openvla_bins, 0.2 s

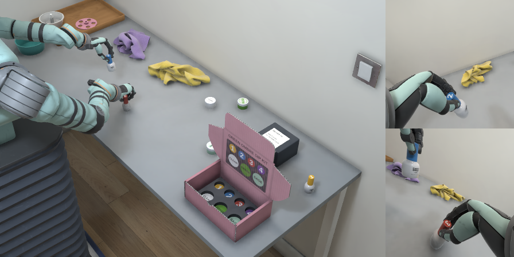R -260 -119 2014, -5 40 91, 81 -52 27, 12, tips 13 25 104, 18 51 106, 3 49 105. L -326 -277 2026, 41 70 58, -46 71 -54, 11, tips 13 -27 104, 18 -50 105, 4 -51 105. Base. Camera 2070, 0 -75 -67

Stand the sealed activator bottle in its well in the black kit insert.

131 121 116 128 128 128 0 128 128 128 128 128 128 128 128 128 128 128 128 128 128 128 0 128 128 128 128 128 128 128 128 128 128 128 128
